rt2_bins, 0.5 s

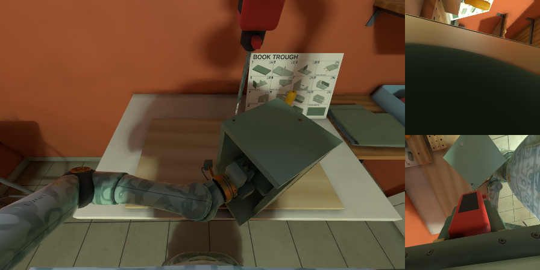R 367 -61 544, 1 -1 -100, -100 2 -1, 42. L 363 -170 181, 50 -87 0, -1 0 100, 15. Base. Head 0 50. Camera 148 0 557, 64 0 -77, 0 -100 0

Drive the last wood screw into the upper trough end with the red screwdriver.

0 130 129 121 128 128 128 181 128 128 128 128 128 128 255 128 128 128 128 128
